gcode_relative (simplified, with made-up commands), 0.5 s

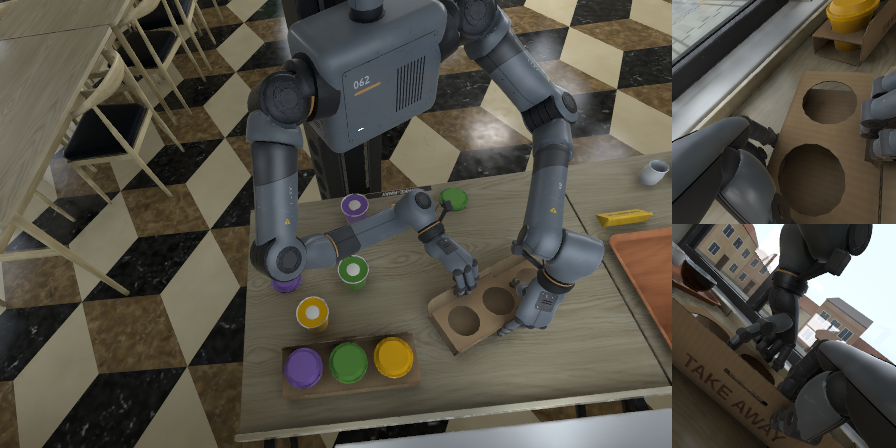R 458 -10 60, 52 -4 -86, 86 5 51, 0, tips 15 34 124, 24 50 123, 6 51 123, -13 50 120. L 551 45 42, -33 9 -94, -65 71 29, 67, tips 17 8 122, 29 -107 123, 6 -44 75, -13 -41 67. Base. Camera 643 -367 881, -52 19 -83, 50 86 -11

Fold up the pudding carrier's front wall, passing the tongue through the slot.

T2 G91 G1 X0.0 Y0.0 Z0.0 A0.0 B0.0 C0.0 S65.9
T2 M100 (thumb) 0.5 -0.5 0.8
